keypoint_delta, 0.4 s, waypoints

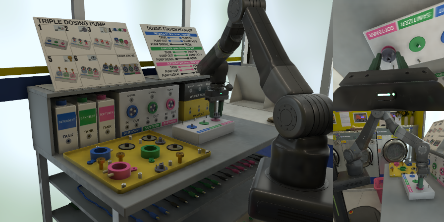R 243 338 1320, 0 100 1, -85 0 -53, 42. Base. Camera 418, 0 24 97, 100 -1 0

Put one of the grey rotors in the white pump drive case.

R500505500490500493510500506 B500500500
